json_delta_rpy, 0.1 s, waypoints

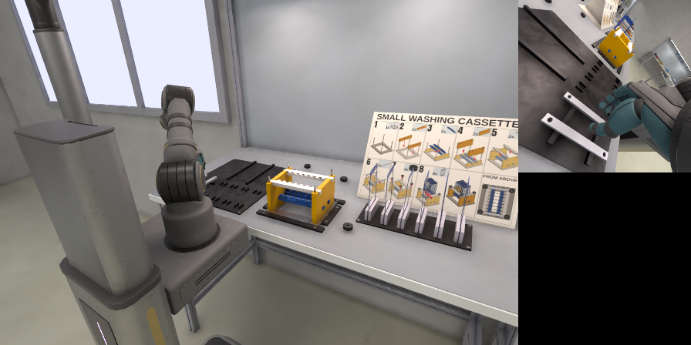R 364 286 75, 0 0 -100, -10 -99 0, 31, tips 13 18 105, 18 61 105, 3 61 106. Base. Camera -356 -546 502, 74 55 -40, 56 -82 -8

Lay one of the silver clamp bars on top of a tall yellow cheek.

{"arm": {"position": {"x": -5.4, "y": 29.1, "z": -21.9}, "rotation": {"roll": 0.1, "pitch": -0.1, "yaw": 5.4}, "thumb": {"thumb_x": 0.2, "thumb_y": -0.2, "thumb_z": -0.5}, "index": {"index_x": -0.3, "index_y": 0.4, "index_z": 0.0}, "middle": {"middle_x": 0.0, "middle_y": 0.4, "middle_z": 0.0}}}
